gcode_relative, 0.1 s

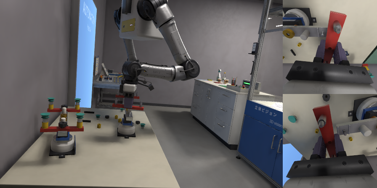R 70 49 187, 0 0 -100, 34 94 0, 25. L 192 348 202, 0 0 -100, 50 86 0, 25. Base. Camera 599 1258 439, -45 -87 -18, -89 44 10

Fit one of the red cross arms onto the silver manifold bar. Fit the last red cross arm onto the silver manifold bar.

T1 G91 G1 X0.0 Y0.0 Z0.0 A0.0 B0.0 C0.0 S0.3
T2 G91 G1 X-1.9 Y6.6 Z-3.5 A-0.1 B0.0 C2.7 S0.4
